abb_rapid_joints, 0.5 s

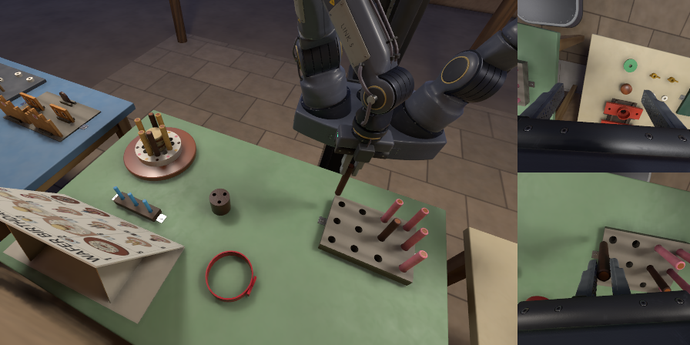R joints -17 31 16 116 -33 50 48, 362 -53 179, 0 1 -100, -14 99 0, 17. L joints 17 3 -15 104 -18 64 -25, 331 439 265, 0 0 -100, 0 100 0, 110. Torso joints 579. Base. Camera 813 -168 659, -61 -16 -78, -28 96 3
T_ROB_R: MoveAbsJ [-16.6,30.5,15.8,115.8,-33.2,50.2,48.1], vmax, fine, tool0;
T_ROB_R: g_MoveTo 17.1;
T_ROB_L: MoveAbsJ [16.8,2.6,-14.6,104.0,-18.2,64.0,-24.7], vmax, fine, tool0;
T_ROB_L: g_MoveTo 110.0;
Set_torso [578.9];
Set_base [0.0,0.0,0.0];

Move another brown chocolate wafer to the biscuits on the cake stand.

T_ROB_R: MoveAbsJ [0.2,14.0,12.9,123.8,-29.6,50.8,24.1], vmax, fine, tool0;
T_ROB_R: g_MoveTo 15.3;
T_ROB_L: MoveAbsJ [16.8,2.6,-14.6,104.0,-18.3,64.0,-24.7], vmax, fine, tool0;
Set_base [0.2,0.0,0.0];
